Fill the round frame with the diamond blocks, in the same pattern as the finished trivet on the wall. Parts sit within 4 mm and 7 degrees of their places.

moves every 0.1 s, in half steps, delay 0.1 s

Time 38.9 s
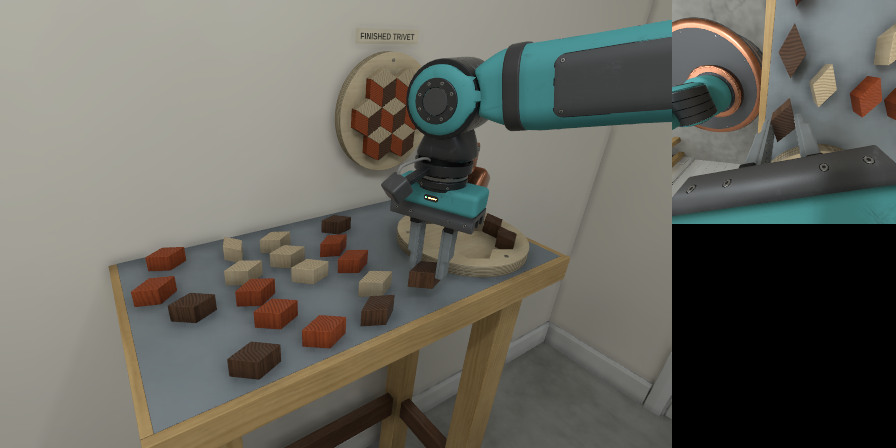C526 R536572368500600500420500559029

R534482566500460500500
R541492581500452500500
R546496587502448499500
R545498591502446499500
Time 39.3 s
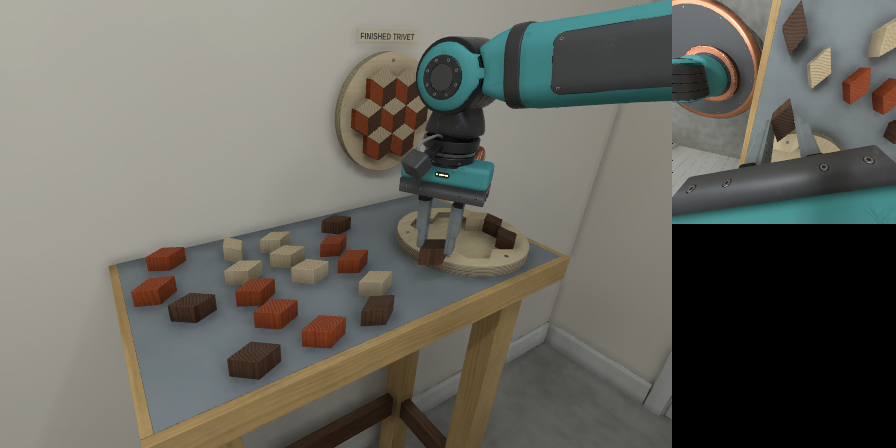C526 R541568378500600499409500541029

R546498591502446499500
R548498592502446499500
R546498591502446499500
R548500593502444500500
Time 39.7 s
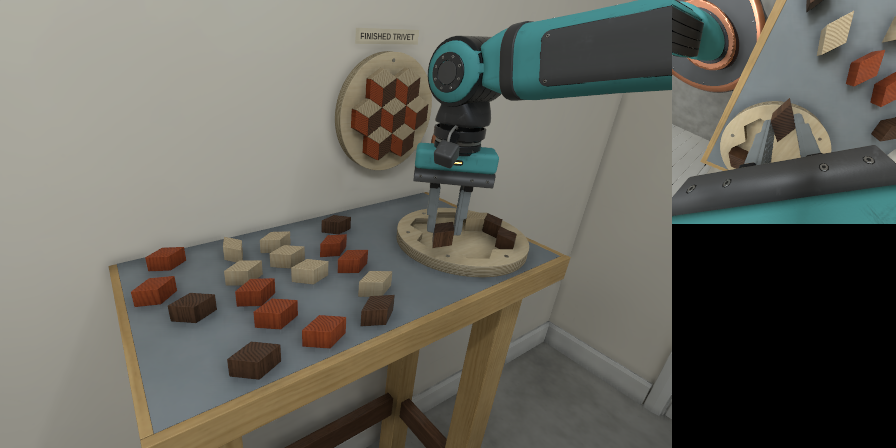C526 R547568392500600499401500515029

R547500591502444500500
R548500592502444500500
R547498591502446500500
R547498591500446500500
